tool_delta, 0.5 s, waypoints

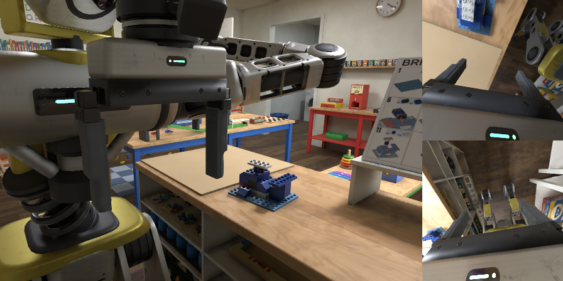R -43 96 247, 0 100 0, -78 0 -63, 110. L 3 132 780, 0 100 0, -72 0 -70, 110. Base. Camera 1144, 0 23 97, 100 -1 0

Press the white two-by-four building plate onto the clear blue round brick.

R501500500 L493506499500500500501
